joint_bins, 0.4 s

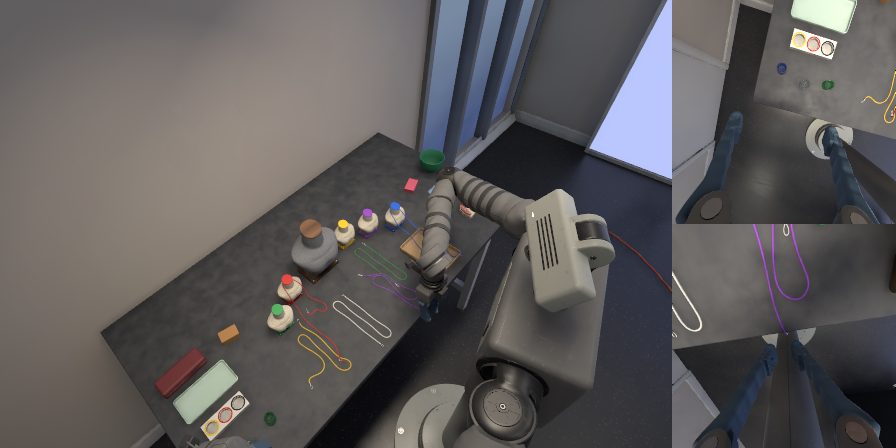R joints 73 37 -93 142 -139 107 -94, 258 -93 880, -9 5 -99, -26 -97 -3, 22. L joints 81 87 -65 102 131 -118 46, 451 544 1068, 17 -2 -98, -15 -99 0, 124. Camera 158 538 1999, 37 -55 -75, -87 -49 -7

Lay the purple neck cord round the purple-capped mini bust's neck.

129 128 128 129 128 129 128 45 128 128 128 128 128 128 128 255
